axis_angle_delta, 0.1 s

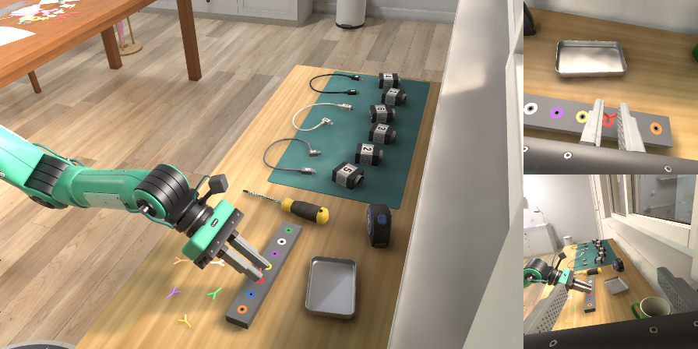R 428 -523 274, 81 58 -7, 58 -81 5, 110. L 631 -232 45, 55 -61 -57, -74 -67 0, 17. Camera 460 -724 647, 28 74 -61, 92 -39 -5

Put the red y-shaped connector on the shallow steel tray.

right rotation: -0.73 -0.68 0.02 0.1
left position: 0.0 0.0 1.3; rotation: -0.77 -0.57 0.29 0.1; gripper: 1.5
